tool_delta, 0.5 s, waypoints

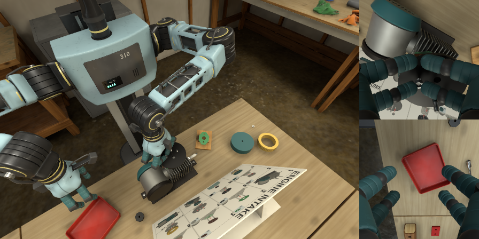R -309 507 151, 1 100 0, 55 0 -84, 54, tips 18 -35 131, 19 35 131, -19 34 131, -19 -35 131. L -98 541 266, 0 100 0, 49 0 87, 2, tips 19 9 109, 19 -10 109, -19 -10 109, -19 10 109. Base. Camera 723, -5 79 61, 100 7 0

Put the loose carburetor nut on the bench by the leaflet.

R500500500500500500501t500500500i500500500m500500500r500500500 L493486500500500398498t500496498i500506497m500505497r500495497 B500500500
